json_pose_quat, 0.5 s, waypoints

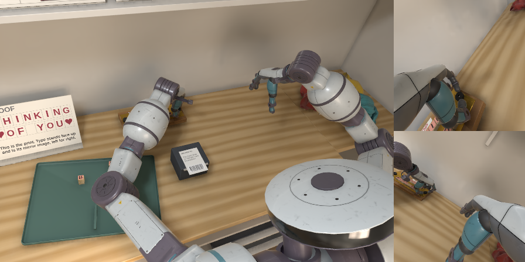R 720 -282 245, 0 0 -100, 100 0 0, 119, tips 21 -14 152, 30 130 154, 6 130 155. L 959 -25 27, 5 -5 -100, -82 57 -7, 15, tips 32 -34 133, 30 -82 136, 9 -56 79. Base. Camera -13 418 1018, 60 -35 -72, -39 -91 12
{"right": {"position": [0.720, -0.282, 0.245], "rotation": [0.000, 0.707, 0.707, 0.000], "gripper": 0.119, "thumb": [0.021, -0.014, 0.152], "index": [0.030, 0.130, 0.154], "middle": [0.006, 0.130, 0.155]}, "left": {"position": [0.959, -0.025, 0.027], "rotation": [0.013, -0.461, 0.887, -0.032], "gripper": 0.015, "thumb": [0.032, -0.034, 0.133], "index": [0.030, -0.082, 0.136], "middle": [0.009, -0.056, 0.079]}, "base": [0.000, 0.000, 0.000]}

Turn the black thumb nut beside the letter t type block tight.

{"left": {"position": [0.959, -0.026, 0.028], "rotation": [0.020, -0.552, 0.833, -0.029], "gripper": 0.021, "thumb": [0.021, -0.028, 0.133], "index": [0.026, -0.085, 0.135], "middle": [0.009, -0.055, 0.093]}, "base": [0.000, 0.000, -0.001]}
